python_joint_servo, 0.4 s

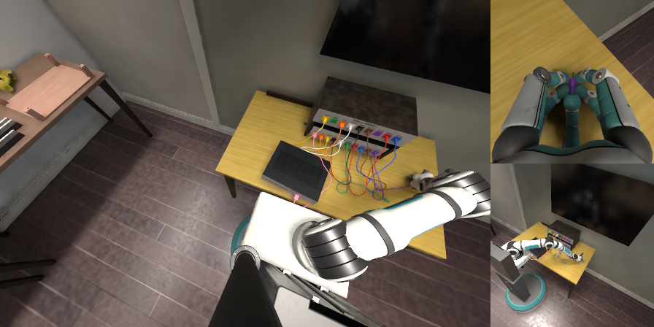R joints 48 76 64 121 10 14, 639 -585 772, 58 -43 -69, -80 -14 -58, 20, tips 0 -22 146, 21 -7 147, 7 8 143, 12 -17 93, -11 -5 143. Torso joints 714. Base. Camera -1 206 1638, 39 16 -91, 37 -93 0
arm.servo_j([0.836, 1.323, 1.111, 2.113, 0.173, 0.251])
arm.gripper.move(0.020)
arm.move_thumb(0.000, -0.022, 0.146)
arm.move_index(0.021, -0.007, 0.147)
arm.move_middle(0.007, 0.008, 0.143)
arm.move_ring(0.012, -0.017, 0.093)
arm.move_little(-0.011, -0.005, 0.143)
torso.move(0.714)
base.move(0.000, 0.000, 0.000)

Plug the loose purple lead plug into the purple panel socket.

arm.servo_j([0.837, 1.312, 1.120, 2.095, 0.172, 0.268])
arm.gripper.move(0.005)
arm.move_thumb(0.000, -0.022, 0.147)
arm.move_index(0.021, -0.006, 0.147)
arm.move_middle(-0.002, 0.002, 0.136)
arm.move_ring(0.012, -0.017, 0.094)
arm.move_little(-0.001, 0.003, 0.135)
